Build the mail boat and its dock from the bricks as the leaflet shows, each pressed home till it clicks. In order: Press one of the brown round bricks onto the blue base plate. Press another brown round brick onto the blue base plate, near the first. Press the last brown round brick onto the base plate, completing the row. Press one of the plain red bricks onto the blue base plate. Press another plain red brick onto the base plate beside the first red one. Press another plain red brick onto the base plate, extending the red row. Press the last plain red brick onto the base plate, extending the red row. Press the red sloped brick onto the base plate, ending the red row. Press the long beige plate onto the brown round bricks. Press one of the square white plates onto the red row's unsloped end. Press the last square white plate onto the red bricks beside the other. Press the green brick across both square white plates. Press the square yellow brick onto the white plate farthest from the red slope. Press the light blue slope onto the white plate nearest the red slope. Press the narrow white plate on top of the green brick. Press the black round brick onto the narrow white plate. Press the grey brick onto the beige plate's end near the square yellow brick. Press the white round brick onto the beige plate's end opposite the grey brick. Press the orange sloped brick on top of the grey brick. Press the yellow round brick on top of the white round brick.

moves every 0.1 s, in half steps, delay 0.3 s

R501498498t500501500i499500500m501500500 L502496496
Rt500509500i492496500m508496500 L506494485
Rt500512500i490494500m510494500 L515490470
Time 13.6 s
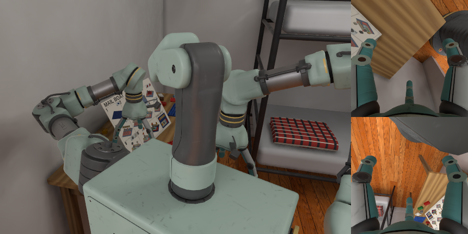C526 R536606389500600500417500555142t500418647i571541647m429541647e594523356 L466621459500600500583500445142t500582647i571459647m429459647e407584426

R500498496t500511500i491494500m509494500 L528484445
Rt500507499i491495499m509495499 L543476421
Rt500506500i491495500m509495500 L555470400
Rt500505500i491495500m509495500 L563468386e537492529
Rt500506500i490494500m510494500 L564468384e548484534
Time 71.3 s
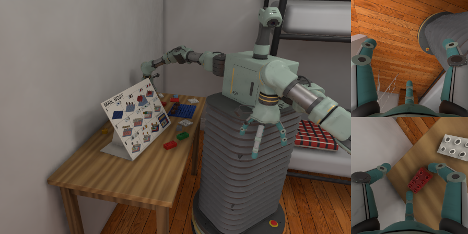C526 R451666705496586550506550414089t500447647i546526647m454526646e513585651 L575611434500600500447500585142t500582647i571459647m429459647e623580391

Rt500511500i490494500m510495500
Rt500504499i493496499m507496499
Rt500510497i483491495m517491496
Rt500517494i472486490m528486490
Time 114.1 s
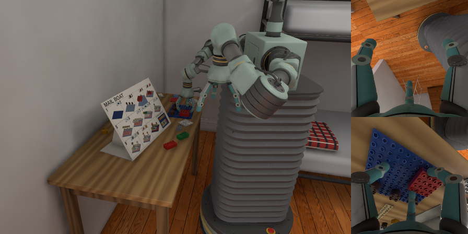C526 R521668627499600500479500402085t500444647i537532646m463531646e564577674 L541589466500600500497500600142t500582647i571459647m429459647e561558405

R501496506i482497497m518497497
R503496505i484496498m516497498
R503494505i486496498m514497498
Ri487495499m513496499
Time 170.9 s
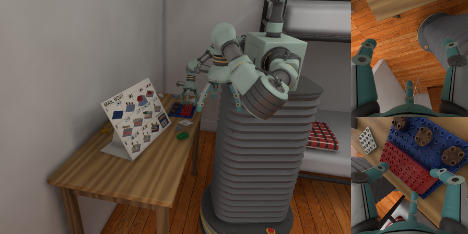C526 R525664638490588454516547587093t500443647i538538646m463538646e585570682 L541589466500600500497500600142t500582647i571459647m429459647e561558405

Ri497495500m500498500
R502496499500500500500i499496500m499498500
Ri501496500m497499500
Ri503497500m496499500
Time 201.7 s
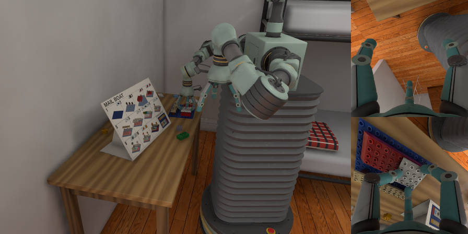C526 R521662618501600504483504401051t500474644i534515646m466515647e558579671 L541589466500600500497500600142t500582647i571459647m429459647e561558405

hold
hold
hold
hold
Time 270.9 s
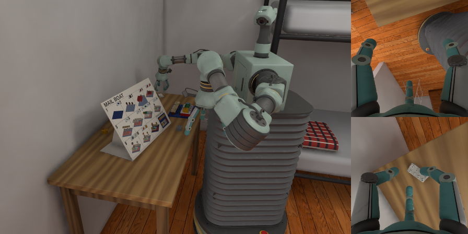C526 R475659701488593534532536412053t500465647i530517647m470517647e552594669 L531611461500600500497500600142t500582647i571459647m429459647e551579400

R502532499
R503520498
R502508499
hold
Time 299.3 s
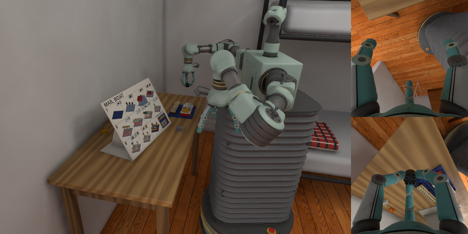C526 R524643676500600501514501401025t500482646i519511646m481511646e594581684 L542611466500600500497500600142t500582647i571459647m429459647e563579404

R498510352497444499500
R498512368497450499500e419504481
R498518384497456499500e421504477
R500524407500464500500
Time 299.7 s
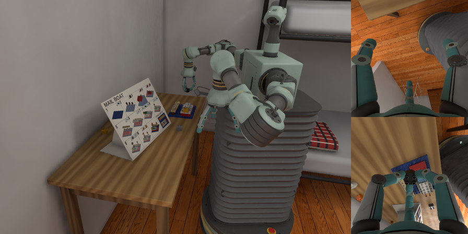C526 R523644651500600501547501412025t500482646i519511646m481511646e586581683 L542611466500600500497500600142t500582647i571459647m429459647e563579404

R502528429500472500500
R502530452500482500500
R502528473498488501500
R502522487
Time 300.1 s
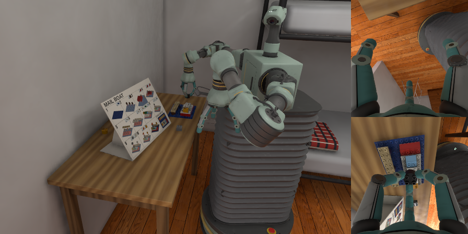C526 R522646632500600501567500426025t500482646i519511646m481511646e574582680 L542611465500600500497500600142t500582647i571459647m429459647e563579404

hold
R502504499
R500500500
hold
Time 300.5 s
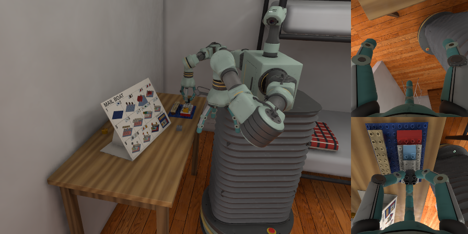C526 R522651626500600500574500432025t500482646i519511646m481511646e569584678 L542611465500600500497500600142t500582647i571459647m429459647e563579404

hold
R502498499
hold
R505500501
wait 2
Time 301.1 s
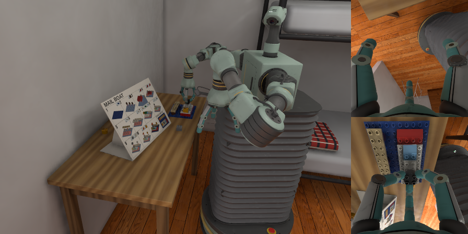C526 R522652626500600500574500433025t500482646i519511646m481511646e569584678 L542611465500600500497500600142t500582647i571459647m429459647e563579404

hold
hold
R500504500
R498510501502498499500
R498514501
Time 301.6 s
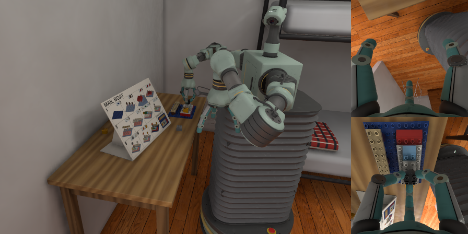C526 R523652626500600500574500433025t500482646i519511646m481511646e569584678 L542611465500600500497500600142t500582647i571459647m429459647e563579404

R500512500m530486481
R503508501500498500500
hold
hold
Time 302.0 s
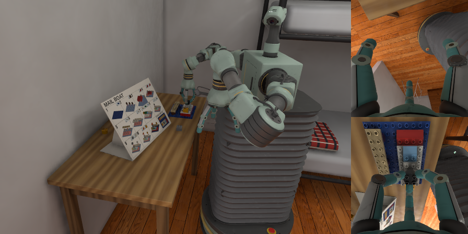C526 R522654626500600501574500433025t500482646i519511646m481511646e569585678 L542611465500600500497500600142t500582647i571459647m429459647e563579404

hold
hold
R501500497
R500498496500502500500
hold
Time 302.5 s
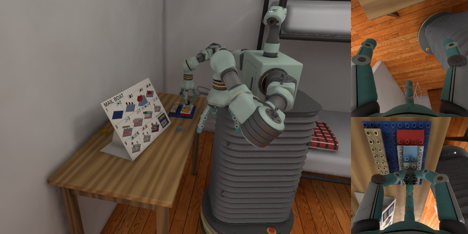C526 R522655626500600500575500434025t500482646i519511646m482511646e569585678 L542611465500600500497500600142t500582647i571459647m429459647e563579404

hold
hold
hold
hold
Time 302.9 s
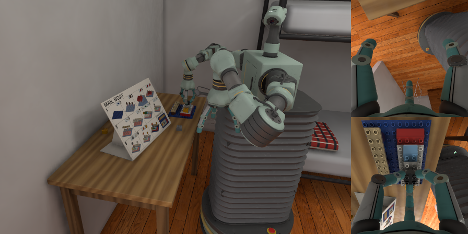C526 R522655626500600501574500433025t500482646i519511646m482511646e568585678 L542611465500600500497500600142t500582647i571459647m429459647e563579404

R503506501
R503514501
R505518501
R505520501
R505516501
R505516501
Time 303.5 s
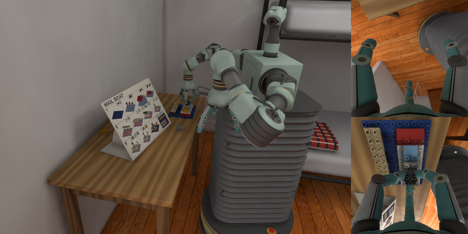C526 R522655626500600501574501433025t500482646i519511646m482511646e568585677 L542611465500600500497500600142t500582647i571459647m429459647e563579404

Ri472484482m527484482
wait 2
R503508501t500512495i485491493m515492493
R502500499t500501500i499500500m501500500
R502498499t500499500i501501500m499501500
R502498499t500498500i502501500m498501500
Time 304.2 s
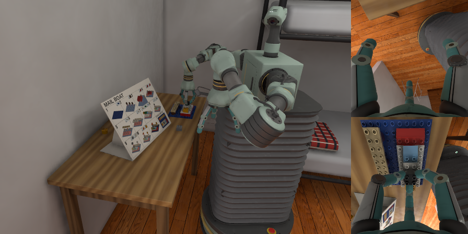C526 R522656626499600501574501433025t500482646i519511646m482511645e568586678 L542611465500600500497500600142t500582647i571459647m429459647e563579404

R502496499t500497500i502501500m498501500
Rt500491500i505503500m494503500
R502494499i505503500
R502494499i503502500m497502500
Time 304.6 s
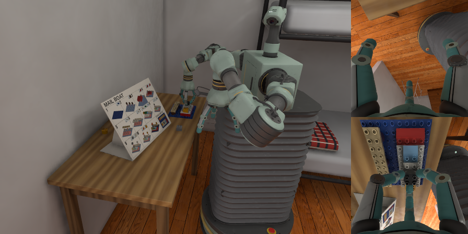C526 R522656626500600500574500433030t500479646i522512646m479512646e568586677 L542611466500600500497500600142t500582647i571459647m429459647e563579404

R502492499
R502490499
R503488501
R503486501
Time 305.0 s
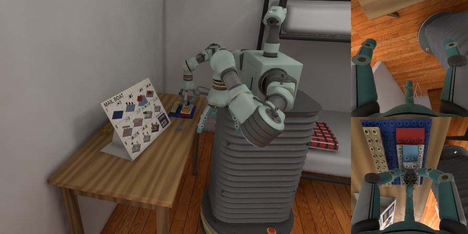C526 R522655625500600501574500433043t500471646i526515646m475515646e568586677 L542611465500600500497500600142t500582647i571459647m429459647e563579404

hold
hold
hold
hold
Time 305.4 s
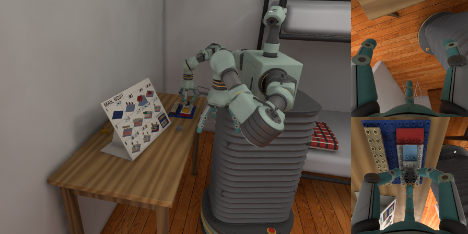C526 R522654625500600500574500433043t500471646i526515646m475515646e568585677 L542611465500600500497500600142t500582647i571459647m429459647e563579404

R502476499t500495500i504502500m495503500
R499456491500498500500
R492440463500490500500
R483440429500478500500
R472456386500464500500
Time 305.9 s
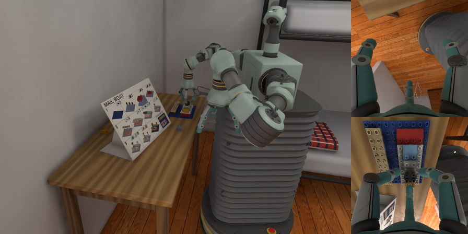C526 R522652625500600501574500433048t500468646i528516646m473516646e568585678 L542611465500600500497500600142t500582647i571459647m429459647e563579404

R464476358500456500500
R460492340500450500500
R459502334500448500500
R462508339500450500500
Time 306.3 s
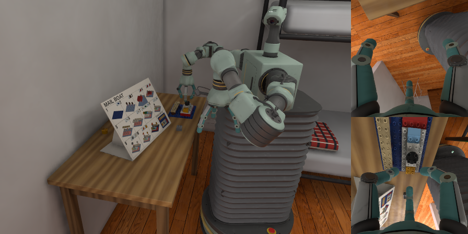C526 R519644614500600500582500442053t500466646i530517646m470518646e561582674 L542611466500600500497500600142t500582647i571459647m429459647e563579404

R465514348500452500500
R469526367498458501500
R474540390498466501500
R480552421497476499500
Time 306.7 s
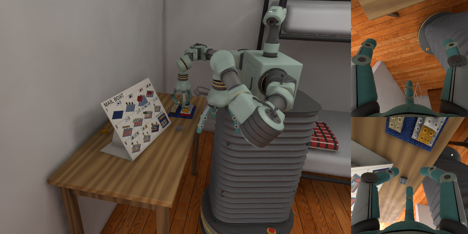C526 R512645589500600501594500467053t500466646i530517646m470518646e538582657 L542611465500600500497500600142t500582647i571459647m429459647e563579404

R488556449498484501500
R495552473498490501500
R500542488
R502528496
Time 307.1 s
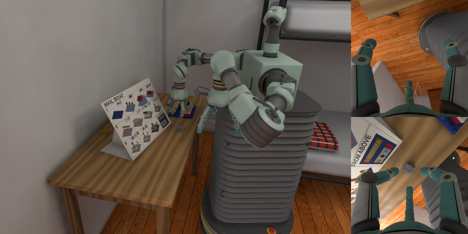C526 R508651572501600501599500485053t500466646i530517646m470518646e525587640 L542611465500600500497500600142t500582647i571459647m429459647e563579404

hold
hold
hold
hold
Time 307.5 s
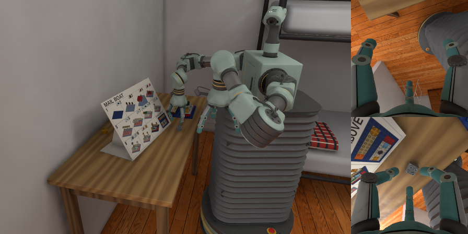C526 R507658569500600500599500488053t500466646i530517646m470518646e524593637 L542611465500600500497500600142t500582647i571459647m429459647e563579404

hold
hold
R499496503
R500496504
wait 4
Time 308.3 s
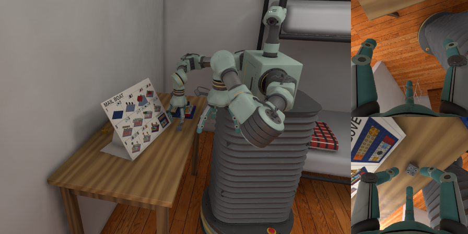C526 R507658569500600500599500488053t500466646i530517646m470518646e524594637 L542611465500600500497500600142t500582647i571459647m429459647e563579404

R503516501
R503536501
R503552501
R503554501
R503544501500498500500
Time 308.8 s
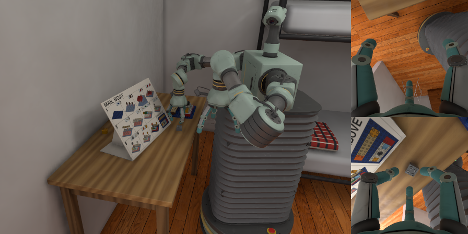C526 R507658569500600500599500488053t500466646i530517646m470518646e524594637 L542611465500600500497500600142t500582647i571459647m429459647e563579404

R503534501
R503520501
R503510501500500500500
hold
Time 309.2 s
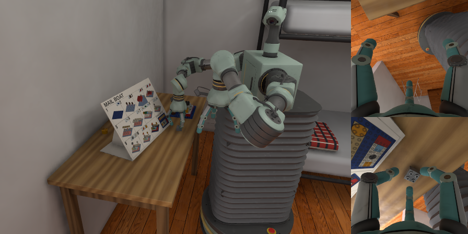C526 R507667569500600500599500488053t500466646i530517646m470518646e525600637 L542611465500600500497500600142t500582647i571459647m429459647e563579404

Rt500504500i497499500m503498500
Rt500511500i490495500m509494500
Rt500511500i490495500
Rt500512500i490494500m510495500
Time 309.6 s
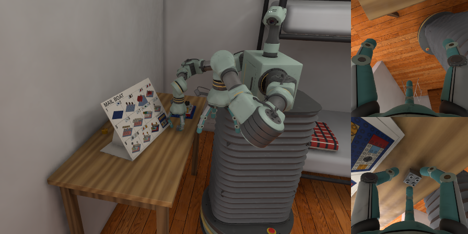C526 R507669569500600500599500489053t500466646i530517646m470518646e526602637 L542611465500600500497500600142t500582647i571459647m429459647e563579404

Rt500512500i490494500m510495500
Ri499500500m501500500
Rt500502498i492496496m508497496
Rt500509493i480490488m519490489
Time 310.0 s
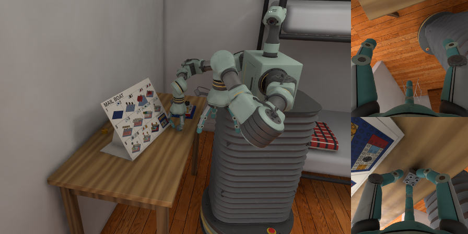C526 R508670569500600500599500488033t500478646i522512647m477512647e526602636 L542611465500600500497500600142t500582647i571459647m429459647e563579404

Rt500516488i471484481m529484482
Rt500518489i471486482
Rt500516490m529487483
Rt500516491
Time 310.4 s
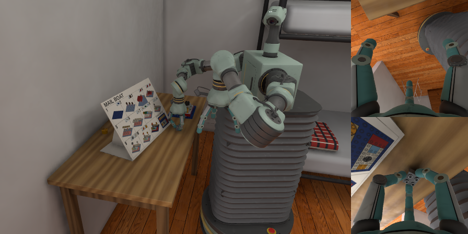C526 R507670569500600500599500488026t500484645i521510646m478511646e526602636 L542611465500600500497500600142t500582647i571459647m429459647e563579404

hold
Rt500515492
hold
hold
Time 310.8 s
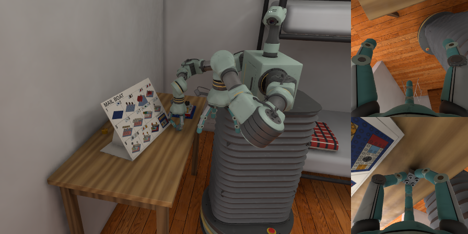C526 R508670569500600500599500488024t500485644i520510646m479510646e526602636 L542611465500600500497500600142t500582647i571459647m429459647e563579404

R501476502
R500452504
R498420515
R496400533499502498500
R490398569499504498500
